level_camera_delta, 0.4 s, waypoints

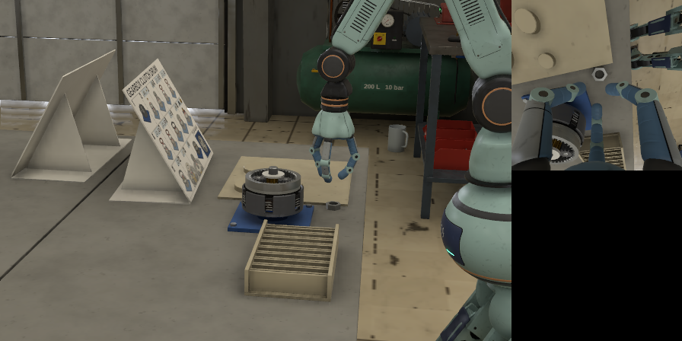R 177 567 1835, -1 100 0, 63 1 -78, 34, tips 0 -27 145, 20 12 144, -21 12 144. Base. Camera 644, 0 29 96, 100 -1 0

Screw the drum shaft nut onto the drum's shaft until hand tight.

R509535505500501500510t500497502i506503503m495503503 B500500500
